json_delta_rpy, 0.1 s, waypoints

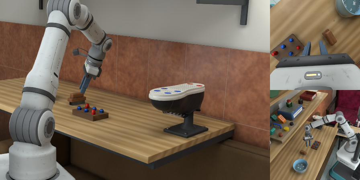R 421 426 92, -26 28 -93, 32 93 19, 29. Base. Camera -330 -1206 478, 52 83 -21, 85 -52 4

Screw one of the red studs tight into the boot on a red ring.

{"arm": {"position": {"x": -7.2, "y": -30.8, "z": 5.0}, "rotation": {"roll": -3.7, "pitch": -6.0, "yaw": 16.4}}, "base": {"forward": 0.8, "left": 0.0, "turn_left": 0.0}}
